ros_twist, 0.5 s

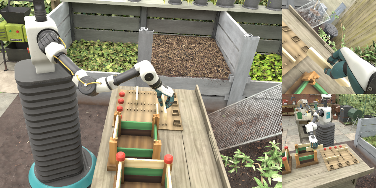R 517 -603 267, 0 0 -100, 98 -18 0, 7, tips 15 35 125, 21 59 126, 4 57 125, -13 53 122, -28 54 110. Base. Camera -66 -1611 1045, 34 77 -53, 93 -37 5

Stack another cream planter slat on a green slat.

twist: {linear: {x: -0.002, y: -0.001, z: 0.001}, angular: {x: 0.00, y: 0.00, z: 0.00}}
gripper: {position: 0.000}
thumb: {thumb_x: 0.000, thumb_y: 0.000, thumb_z: 0.000}
index: {index_x: 0.000, index_y: 0.000, index_z: 0.000}
middle: {middle_x: 0.000, middle_y: 0.000, middle_z: 0.000}
ring: {ring_x: 0.000, ring_y: 0.000, ring_z: 0.000}
little: {little_x: 0.000, little_y: 0.000, little_z: 0.000}
cmd_vel: {linear: {x: -0.069, y: -0.096}, angular: {z: -0.097}}
